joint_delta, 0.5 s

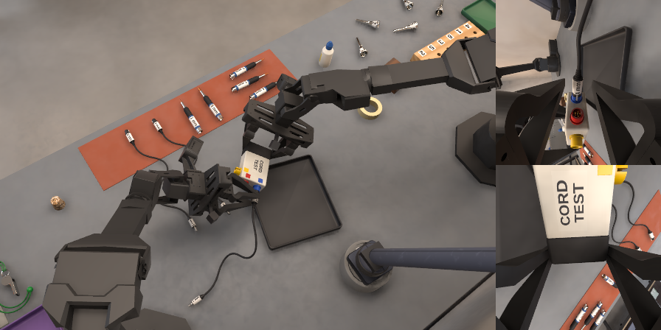R joints 63 35 66 5 55 103, 316 73 99, 13 40 -91, 63 67 38, 58. L joints 32 5 133 77 68 -42, 224 151 113, -39 -82 -42, 15 39 -91, 33. Camera -51 368 936, 37 -27 -89, -52 -85 5

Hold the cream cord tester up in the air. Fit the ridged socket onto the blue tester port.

R504498512494524506495 L416460498438566517507
